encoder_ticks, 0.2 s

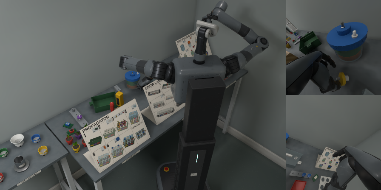R joints 65 78 -28 119 84 -88 40, 551 -209 519, 1 0 -100, 97 26 1, 70, tips 17 -13 122, 29 104 124, 6 44 75, -13 40 66. L joints 62 56 -89 87 -124 78 -24, 526 266 33, 21 -14 -97, 10 -98 16, 27, tips 17 -16 124, 26 -76 125, 6 -44 75, -13 -40 66. Torso joints 804. Base. Camera -1166 468 1366, 77 -9 -64, -13 -99 -1
2789,2938,1725,3401,3008,1050,2506,70,17,-13,122,29,104,124,6,44,75,-13,40,66,2755,2685,1030,3033,637,2933,1773,27,17,-16,124,26,-76,125,6,-44,75,-13,-40,66,804,0,0,2048

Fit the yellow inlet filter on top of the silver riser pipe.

2789,2938,1725,3401,3009,1050,2505,70,17,-13,121,29,106,124,6,44,75,-13,40,66,2764,2668,1014,3061,584,2950,1821,28,16,-16,124,26,-76,125,6,-44,74,-13,-40,66,804,0,0,2048
